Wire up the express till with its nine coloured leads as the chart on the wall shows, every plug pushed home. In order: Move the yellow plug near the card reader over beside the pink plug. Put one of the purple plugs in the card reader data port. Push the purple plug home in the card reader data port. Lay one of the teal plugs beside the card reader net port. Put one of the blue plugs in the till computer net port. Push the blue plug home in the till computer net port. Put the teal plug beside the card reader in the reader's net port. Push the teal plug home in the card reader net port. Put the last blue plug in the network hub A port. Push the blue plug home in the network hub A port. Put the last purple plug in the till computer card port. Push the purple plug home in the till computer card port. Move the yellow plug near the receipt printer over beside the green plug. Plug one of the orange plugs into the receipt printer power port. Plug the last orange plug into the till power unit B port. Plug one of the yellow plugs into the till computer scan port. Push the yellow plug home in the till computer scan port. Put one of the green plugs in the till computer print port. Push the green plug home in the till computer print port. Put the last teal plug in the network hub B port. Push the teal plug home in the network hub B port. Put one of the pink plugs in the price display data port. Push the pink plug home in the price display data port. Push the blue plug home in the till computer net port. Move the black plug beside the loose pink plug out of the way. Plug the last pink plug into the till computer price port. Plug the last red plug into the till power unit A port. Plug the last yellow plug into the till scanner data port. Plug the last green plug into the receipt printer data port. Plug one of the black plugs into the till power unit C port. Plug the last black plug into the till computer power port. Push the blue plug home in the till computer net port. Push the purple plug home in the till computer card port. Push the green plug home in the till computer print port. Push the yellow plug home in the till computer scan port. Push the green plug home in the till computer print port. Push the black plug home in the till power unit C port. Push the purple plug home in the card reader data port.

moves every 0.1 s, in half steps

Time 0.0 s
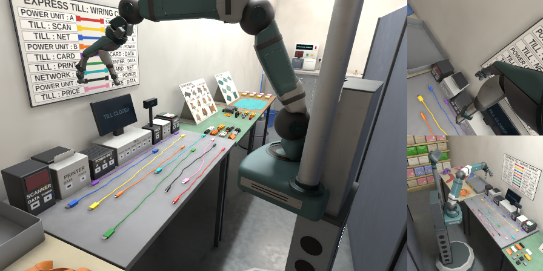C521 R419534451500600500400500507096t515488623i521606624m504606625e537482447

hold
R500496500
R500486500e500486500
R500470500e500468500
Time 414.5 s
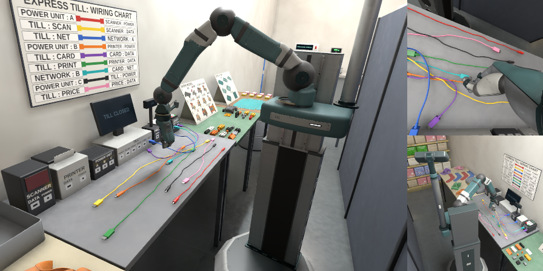C521 R460612510463580547550560437000t546555613i521545620m505537570e516485497

R416520558500518502500
R421524555500516502500
R427524547500514502500
R441522537500512502500
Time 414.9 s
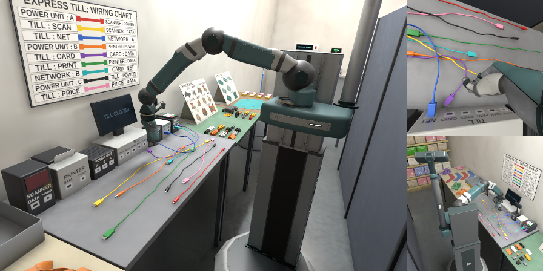C521 R441617524471580552540560431000t546555613i521545620m505537570e509502503

R457516527500508502500
R479508514
R493502504
hold
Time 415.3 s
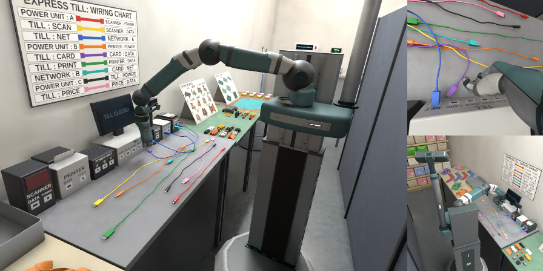C521 R435619528472580553537560429000t546555613i521545620m505537570e508510505

hold
Rt495499502
Rt506498500
Rt506498500
Rt506498500
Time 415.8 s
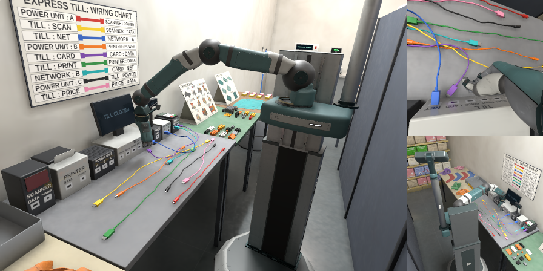C521 R435619528472580553537560429000t549553614i521545620m505537570e508510505

Rt505500499
hold
hold
hold
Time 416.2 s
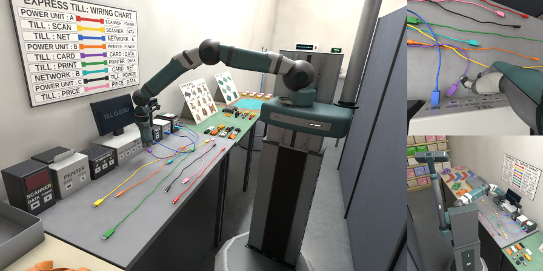C521 R435619528472580553537560429000t554553613i521545620m505537570e508510505

hold
R497512513500502500500
R495526528
R493536537500504500500
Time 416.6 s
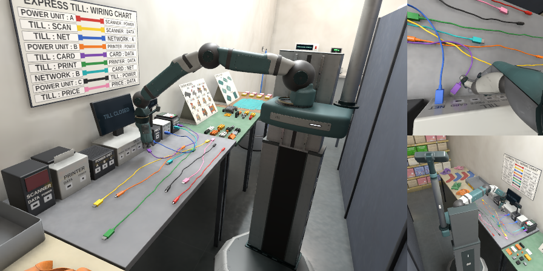C521 R435623531473580554536560429000t554553613i521545620m505537570e507514507

R491536539
R494536532500502502500
R495534520500502502500
R498528509
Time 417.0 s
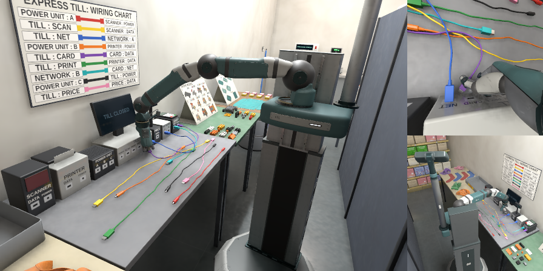C521 R433631537474580554535560428000t554553613i521545620m505537570e507524510

R499524504
hold
R500504500
Rt499499499i499500500
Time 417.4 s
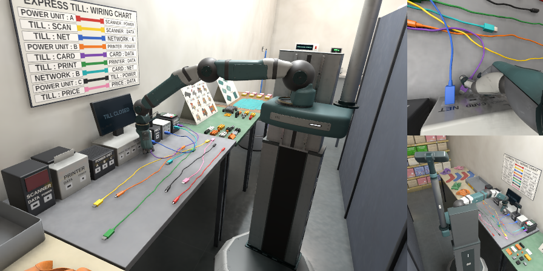C521 R433633538473580554535560428000t554553613i521545620m505537570e507527510

Rt500495499
Rt501494501
R502502501t500498501
R505502503t499504499i501500500
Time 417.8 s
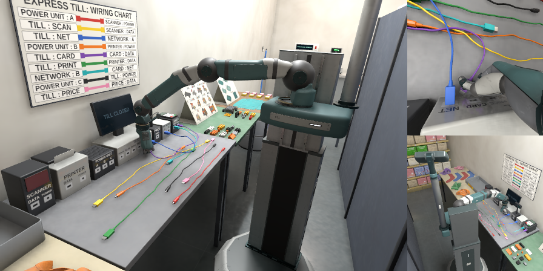C521 R433633538473580554535560428000t554549613i520545619m505537570e507527510

Rt499506498
hold
hold
Ri500501500
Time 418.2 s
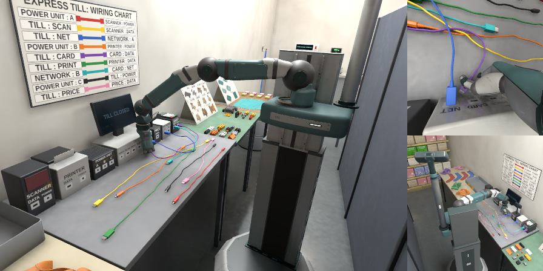C521 R434633538473580554535560428000t554552612i521545620m505537570e507527511

Rt498501501
Rt490499503
Rt491497504i499500500
Rt492496504
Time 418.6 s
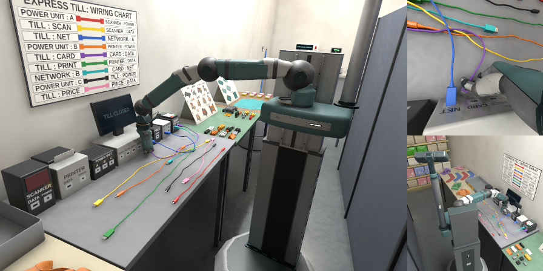C521 R434633538474580554535560428000t550551614i520546619m505537570e507527511

Ri499499500
Ri500499500
Rt496497502
R498502500
Rt496498501
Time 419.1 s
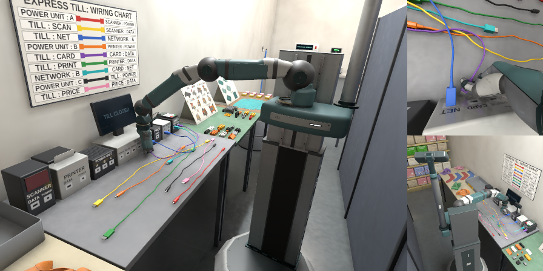C521 R434633538474580554535560428000t549549614i520545619m505537570e507527511

Rt496500501
hold
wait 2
R500500500
R501490496
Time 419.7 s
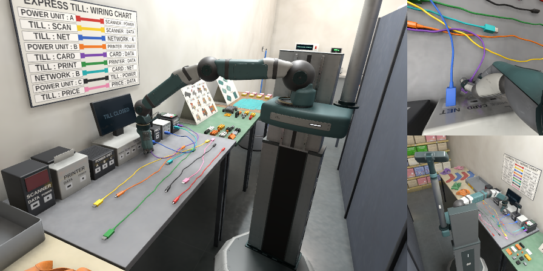C521 R434633538473580554534560428000t549549614i520545619m505537570e507527511

R504480493
R504472493
R503472497
R502482500
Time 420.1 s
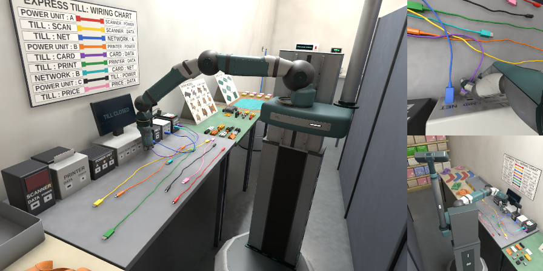C521 R435628537473580554534561428000t549549614i520545619m505537570e507520510

R500494500
hold
hold
R507496496500486498500
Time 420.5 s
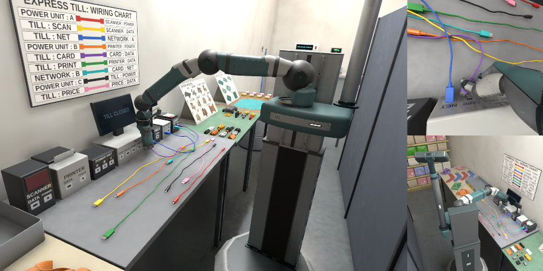C521 R435627537473580554535560429000t549549614i520545619m505537570e507520510

R513492493500474498500
R515490492500468500500
R515490492500466502500
R511492493500466500500
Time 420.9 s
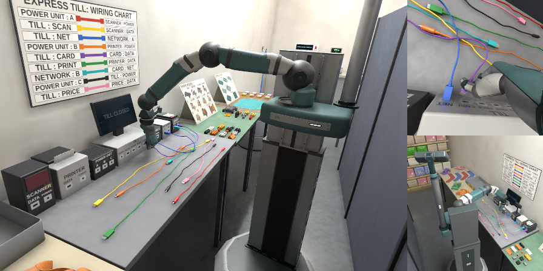C521 R437625535460580546551561439000t549549614i520545619m505537570e508513509

R505494495500468500500
R501496498500470500500
R502496500500472500500
R502496500500472500500
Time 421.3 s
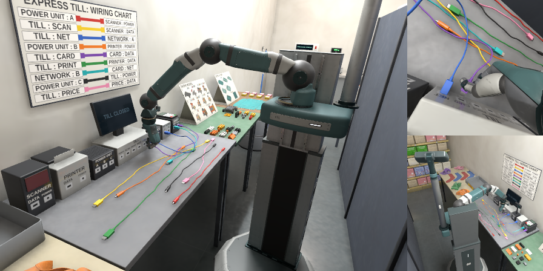C521 R437624534451579536564561452000t549549614i520545619m505537570e509510509

R500498498500476502500
R500498498500486502500
R500498500500494500500
hold
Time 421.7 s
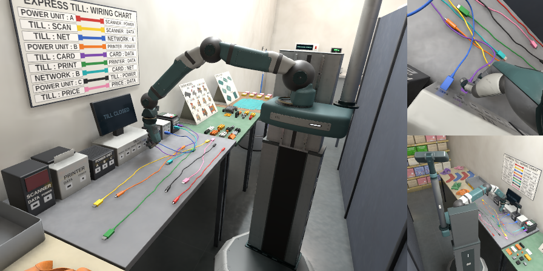C521 R437624533447579531567561459000t549549614i520545619m505537570e509508510

hold
R497502503
R493502504
R491502504500502502500
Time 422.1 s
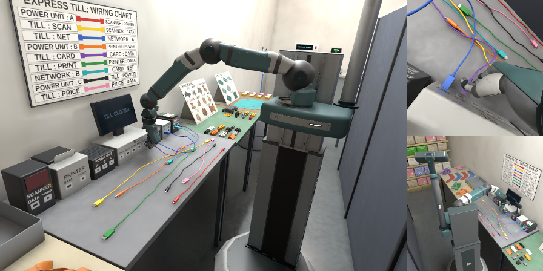C521 R436624534448579531568561459000t549549614i520544619m505537570e509509510

R491500504
R493500504500500500500
R493500504
hold
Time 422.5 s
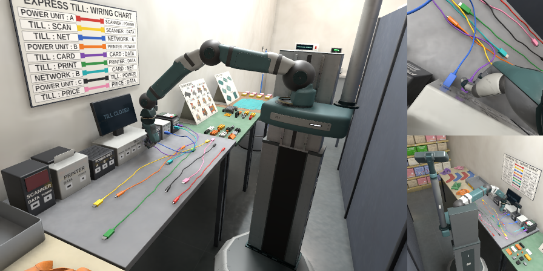C521 R435624534448579532567561458000t549550614i520545620m505537570e509511510

R494500501
hold
hold
R500500500
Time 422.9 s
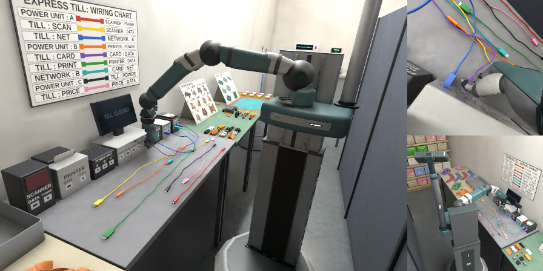C521 R435624534448579532567561458000t549550614i520546620m505537570e509511510

R503500497
hold
hold
hold
hold
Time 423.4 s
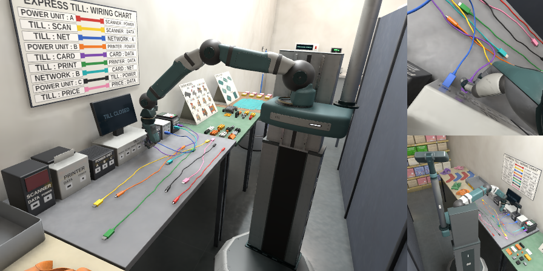C521 R435624534447579532567561458000t549549614i520545620m505537570e509510510

R498498500
R496498501
R496498501
R496500501
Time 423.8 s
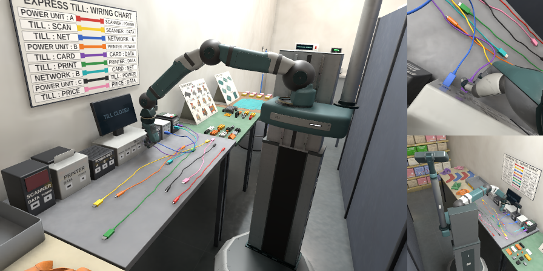C521 R435624534448579532567561458000t549550614i520545620m505537570e509510510

hold
hold
hold
R502500500
R504500499500498500500
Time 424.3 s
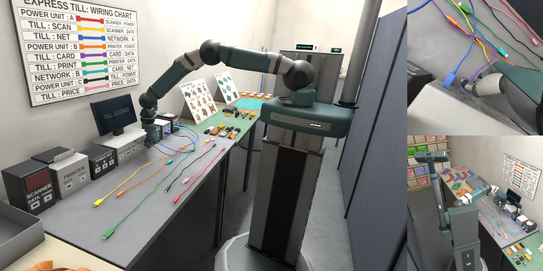C521 R435624534447579532567561458000t549550614i520545620m505537570e509510510

R506500499500496500500
R504500499500496500500
R502500500500496500500
R502502501500496500500
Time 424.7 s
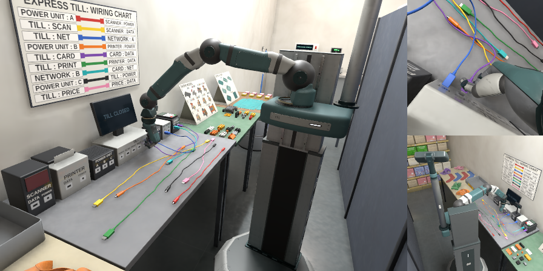C521 R435624534447579530568561460000t549549614i520545620m505537570e509510510

hold
hold
hold
R498500500
R496500501
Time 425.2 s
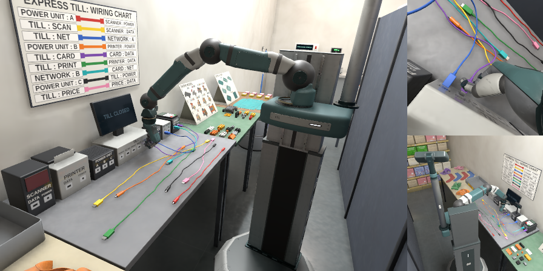C521 R436624534446579530569561461000t549549614i520545620m505537570e509510510

R496500501
R494500501
R495500503
R495500503
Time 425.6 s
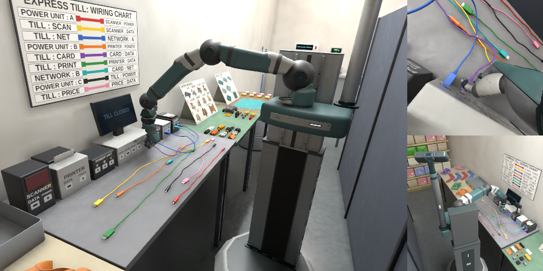C521 R435624534446579530569561461000t549550614i520545620m505537570e509510510

hold
hold
hold
R497500503
R497498503
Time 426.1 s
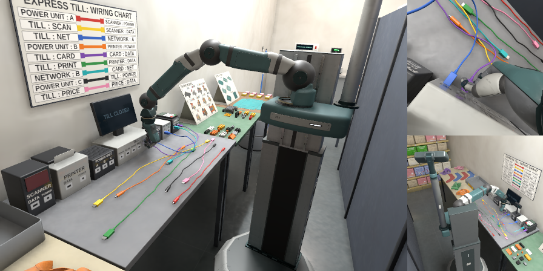C521 R435624534446579530569561461000t549550614i520546620m505537570e509511510

hold
hold
R497500503
R495500503
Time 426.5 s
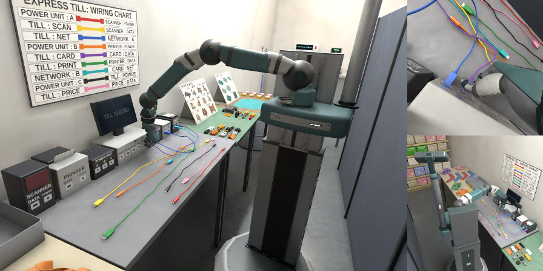C521 R435624535446579530569561461000t549550614i520546620m505537570e509510510

R494500501
hold
Rt495505499i501500500
hold
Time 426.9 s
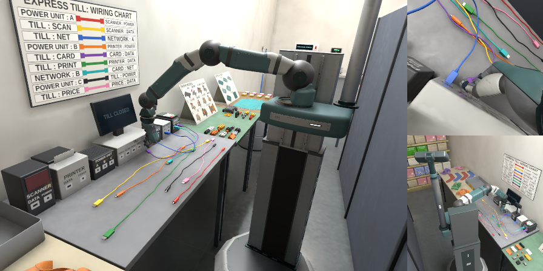C521 R434624535446579530569561461000t545550615i520545620m505537570e509511510

Rt495505499
hold
R504498499t494499503
R513494495
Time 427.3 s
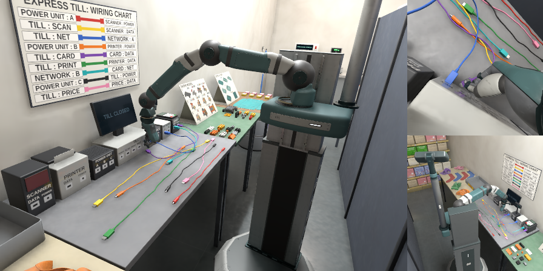C521 R434624535446579530569561461000t540554614i521545620m505537570e509511510

R518490491500504500500
R514490488500514500500
R503492489500524500500
R497496488500532498500
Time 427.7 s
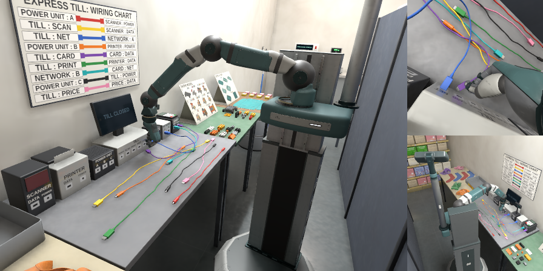C521 R437622533449579535564562454000t536553617i521545620m505537570e509507509

R493494487500540498500
R490494486500542498500
R491494488500542498500
R491494488500544500500
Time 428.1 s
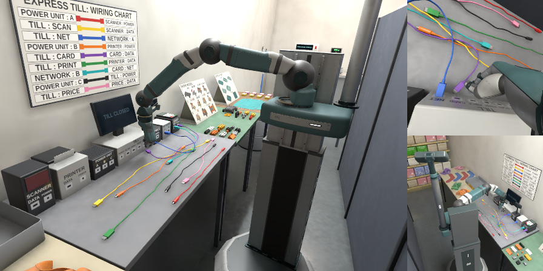C521 R436621531461580546551560439000t536553617i521545620m505537570e508510507

R491494488500542500500
R493496489500536500500
R494498493500528500500
R497498497500516500500
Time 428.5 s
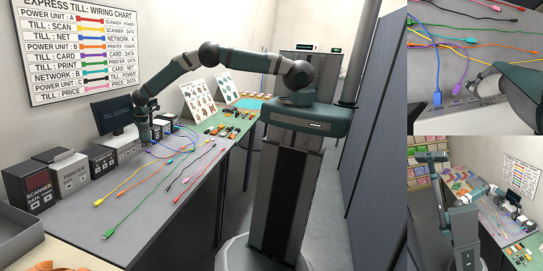C521 R434620529477580556530560426000t536553617i521545620m505537570e507513506

hold
hold
Rt500500501
Rt510500498
hold
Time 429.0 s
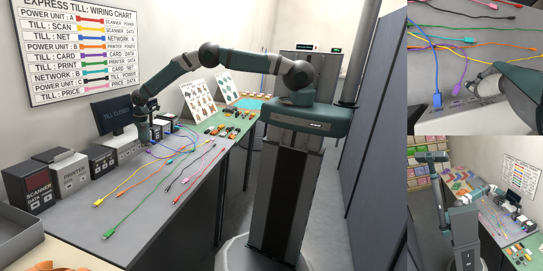C521 R434620529479580556528560425000t536553618i521545620m505537570e507513506

Rt510500498
Rt508500498
Rt508500498
Rt506501498
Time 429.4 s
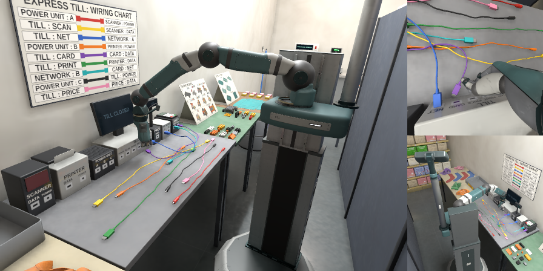C521 R434620529479580556528560425000t549552615i521545620m505537570e507513506

hold
hold
hold
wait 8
R497518513500488500500
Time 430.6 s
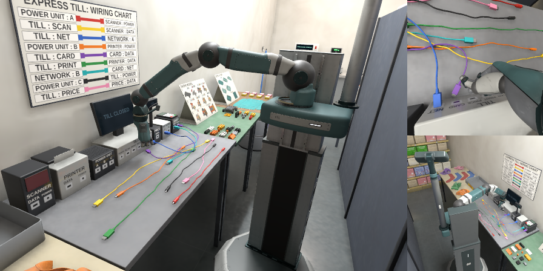C521 R434620529479580556528560425000t554553614i521545620m505537570e507513506

R494538526500476500500
R495548530500474500500
R496546526500478500500
R498538515500486500500
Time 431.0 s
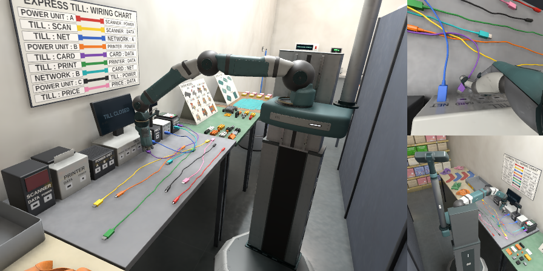C521 R433629534470580552540560431000t554553614i521545620m505537570e507522509

R499530504
R500518500
Rt500500499
Rt499499498i499501500
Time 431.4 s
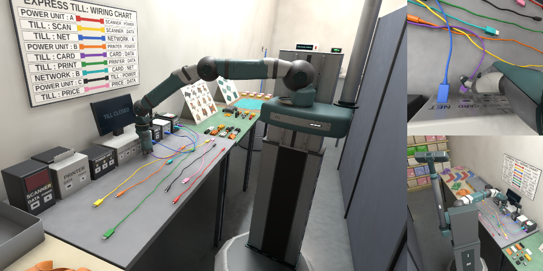C521 R433633535468580551542560432000t554553613i521545619m505537570e507526509

Rt501493500i499502500
Rt501493501
R502500501t500498501i500501500
R505502503t499505498i500499500
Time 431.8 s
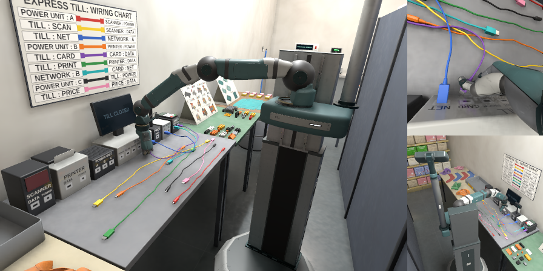C521 R433633535468580551542560432000t555548613i520546619m505537570e507526509

Rt499507498
Ri500499500
Rt499504499
Rt499502499
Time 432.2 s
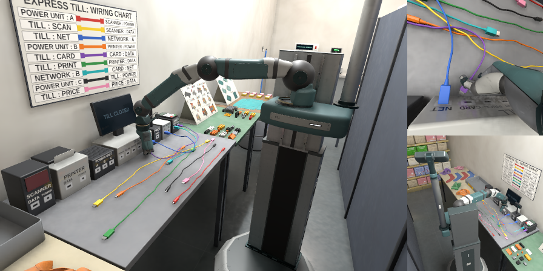C521 R433633535468580551542560432000t554553612i520545619m505537570e507526509

Rt490500503
Rt491498503
Rt492497503i501500500
Rt494497503i501501501
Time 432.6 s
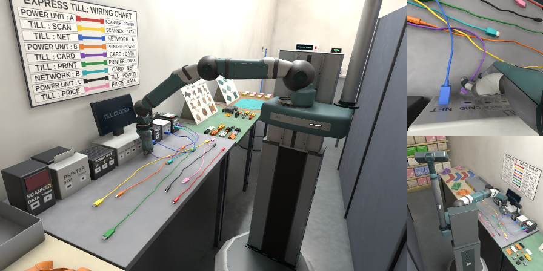C521 R434633535469580551542560432000t550552613i520545619m505537570e507526509

Rt496498502
Ri501502501
Rt496500501i500502501
hold
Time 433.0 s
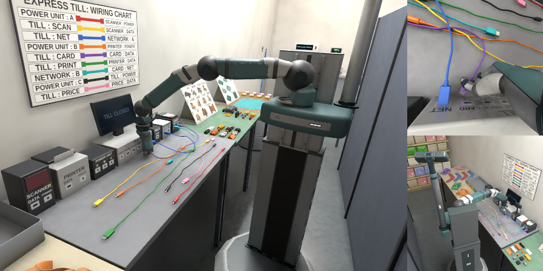C521 R434633535469580551542560432000t550551613i521545620m505537570e507526509

Rt496501501
Rt496502501
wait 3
R500500500
R501492496
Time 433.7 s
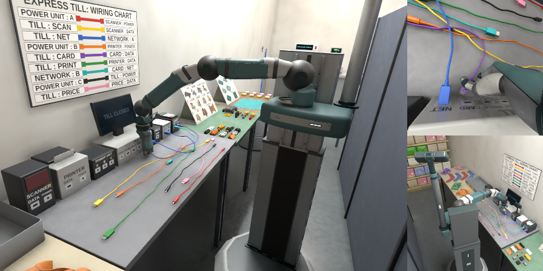C521 R434633535469580551542560432000t550552613i520546620m505537570e507525509

R504482493
R506472492
R503470497
R500482500
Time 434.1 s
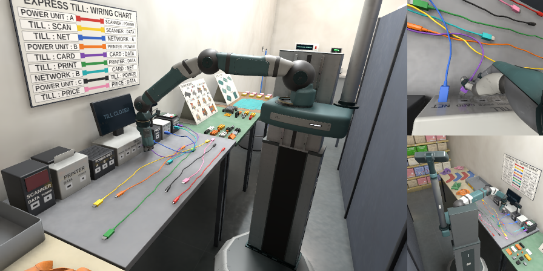C521 R434627534468580551542560432000t550552613i521546620m505537570e507519509

R500494500
hold
hold
R506496499500488500500
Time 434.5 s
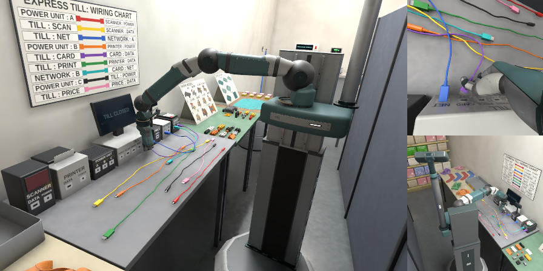C521 R434627534468580551543560432000t550552613i521546620m505537570e507518509

R510492498500478500500
R514490499500472500500
R514490499500470500500
R508490500500470500500
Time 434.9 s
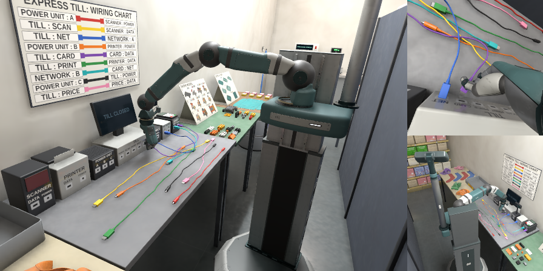C521 R437625533458580543556560443000t550552613i521546620m505537570e508512509

R504492499500472500500
R502494501500474500500
R502498501500476498500
R500498502500478500500
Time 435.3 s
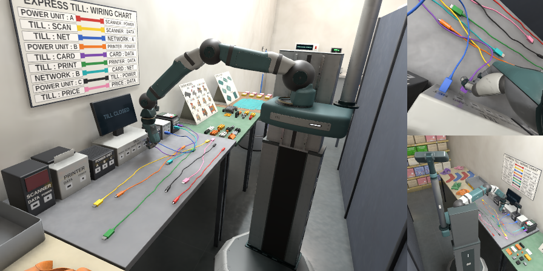C521 R437624533451580534566560455000t550552613i521546620m505537570e509510509

R499498502500480500500
R500498502500486500500
R500498502
hold
hold
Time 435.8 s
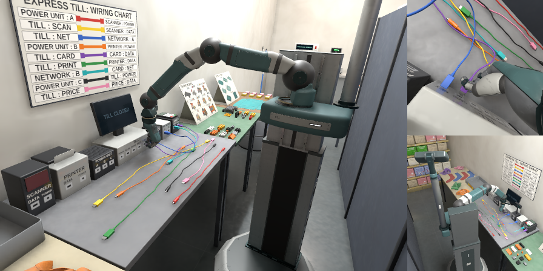C521 R436624533448580530569560460000t550552613i521546620m505537570e509509510

R498500500
R498498500
R496498501
hold
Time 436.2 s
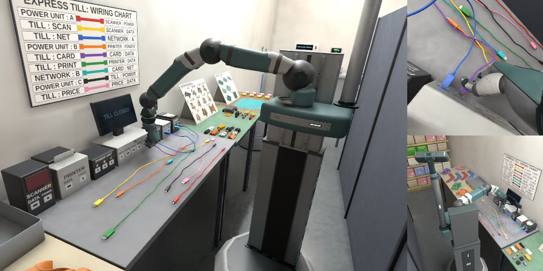C521 R436624533448580530569560460000t550552613i521546620m505537570e509509510

R498498500
hold
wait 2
R500500502
hold
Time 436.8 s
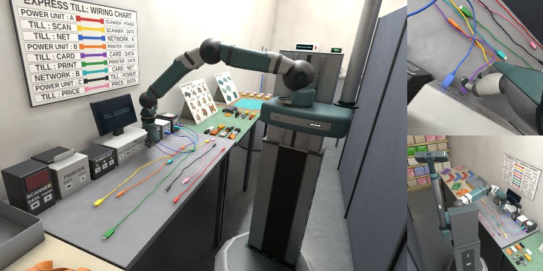C521 R436623533448580530569560460000t550552613i521546620m505537570e509509510

hold
R498500500
hold
R499500502
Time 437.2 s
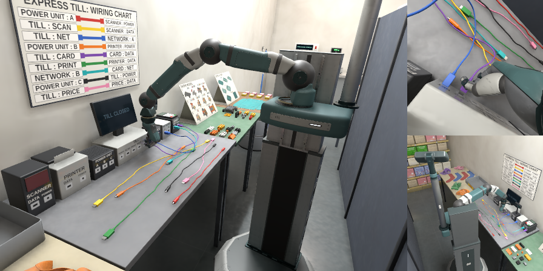C521 R435623534448580530569560460000t550552613i521547621m505537570e509510510

R499500502
R496500501
R496500501
hold
